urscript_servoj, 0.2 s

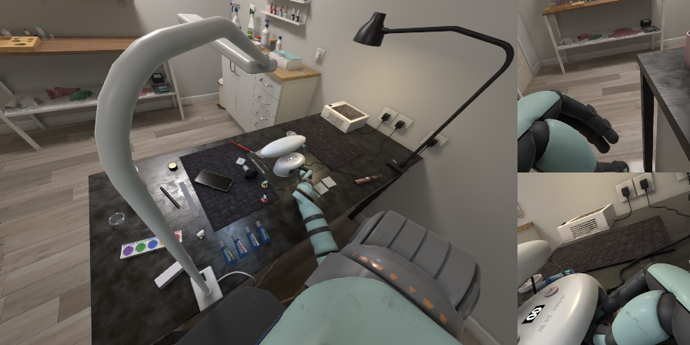R joints -4 10 31 103 -20 -42 136, 403 -586 25, 89 -24 -39, -26 -97 0, 0, tips 13 31 105, 14 47 106, 5 37 58. L joints 5 23 26 127 86 -103 57, 418 311 117, 10 -56 -82, -99 -17 0, 17, tips 13 -24 104, 20 -54 105, 6 -54 106. Torso joints 208. Base. Head -40 41. Camera 142 -55 578, 46 -49 -74, -64 -76 11
servoj([-0.0641, 0.1786, 0.5323, 1.8027, -0.3450, -0.7335, 2.3716]) # right
rq_move(255) # right
set_thumb([0.013, 0.031, 0.105]) # right
set_index([0.014, 0.047, 0.106]) # right
set_middle([0.005, 0.037, 0.058]) # right
servoj([0.0820, 0.4063, 0.4531, 2.2225, 1.4980, -1.7909, 0.9900]) # left
rq_move(201) # left
set_thumb([0.013, -0.024, 0.104]) # left
set_index([0.020, -0.054, 0.105]) # left
set_middle([0.006, -0.054, 0.106]) # left
set_torso([0.208])
set_base([0.000, 0.000, 0.0000])
set_head([-0.7064, 0.7110])

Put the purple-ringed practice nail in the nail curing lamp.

servoj([-0.0568, 0.1775, 0.5328, 1.7940, -0.3509, -0.7305, 2.3719]) # right
set_thumb([0.014, 0.035, 0.104]) # right
set_index([0.014, 0.043, 0.105]) # right
set_middle([0.005, 0.037, 0.059]) # right
rq_move(200) # left
set_middle([0.006, -0.055, 0.105]) # left
set_base([0.000, 0.000, -0.0002])
set_head([-0.7034, 0.7108])
